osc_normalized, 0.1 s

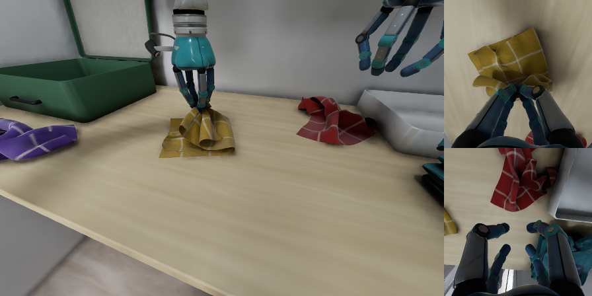R 471 -262 966, 0 0 -100, -82 -57 0, 42, tips 0 -28 123, 28 0 123, 0 28 123, -28 0 123. L 516 71 880, 0 0 -100, 85 53 0, 2, tips 0 6 124, 5 0 126, 0 -9 124, -10 0 125. Base. Head 2 36. Camera 165 3 1011, 81 3 -59, 4 -100 0

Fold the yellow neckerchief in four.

[0.000, 0.000, 0.000, 0.000, 0.000, 0.000, 0.33, 0.000, 0.000, 0.000, 0.000, 0.000, 0.000, 0.000, 0.000, 0.000, 0.000, 0.000, 0.000, 0.001, -0.062, 0.028, 0.000, 0.000, 0.000, 1.00, 0.000, 0.000, 0.000, 0.000, 0.000, 0.000, 0.000, 0.000, 0.000, 0.000, 0.000, 0.000, 0.000, 0.000, 0.000, 0.000, 0.000]
